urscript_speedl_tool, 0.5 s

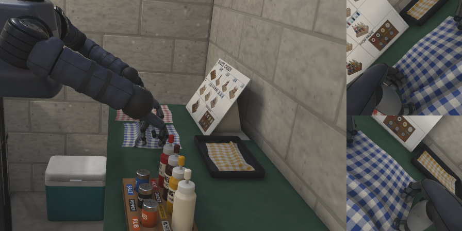R -29 589 1367, -4 100 -1, 97 5 24, 44, tips 15 18 124, 23 78 125, 6 76 125, -9 40 66, -21 39 60. L -54 589 1577, -4 100 0, -100 -4 -3, 45, tips 15 -18 125, 21 -77 125, 4 -79 125, -13 -76 122, -28 -78 109. Base. Camera 605, 3 33 94, 100 -9 0

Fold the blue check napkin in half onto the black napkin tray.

speedl(in_tool([0.001, -0.007, 0.008, -0.10, 0.00, 0.00]), a=5) # right
rq_move(107) # right
set_thumb([0.000, 0.000, 0.000]) # right
set_index([0.001, -0.006, 0.000]) # right
set_middle([0.000, 0.005, -0.002]) # right
set_ring([0.000, 0.000, 0.000]) # right
set_little([0.000, 0.000, 0.000]) # right
speedl(in_tool([0.002, 0.004, 0.007, 0.11, 0.00, 0.00]), a=5) # left
rq_move(90) # left
set_thumb([0.000, 0.000, 0.000]) # left
set_index([0.000, -0.008, -0.001]) # left
set_middle([0.000, -0.004, 0.000]) # left
set_ring([0.000, 0.000, 0.000]) # left
set_little([0.000, -0.002, 0.000]) # left
set_base([0.000, 0.000, 0.000])
